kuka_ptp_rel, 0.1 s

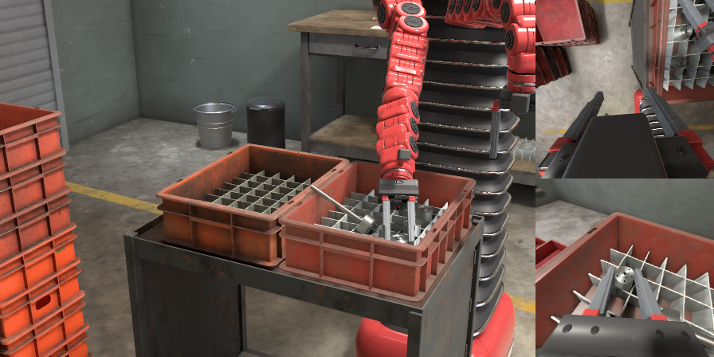R joints -42 21 12 1 -143 4 -29, 832 125 872, 79 33 -51, 38 -92 0, 35. L joints -37 33 33 2 -10 -35 -32, 646 301 1017, 0 0 -100, 0 -100 0, 80. Torso joints 718. Camera 2068 532 1493, -81 -46 -36, -49 87 -2

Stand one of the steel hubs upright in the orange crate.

R: PTP_REL {A1 -1.13, A2 -0.07, A3 0.73, A4 0.16, A5 0.19, A6 0.26, A7 0.40}
R: GRIP(20.0)
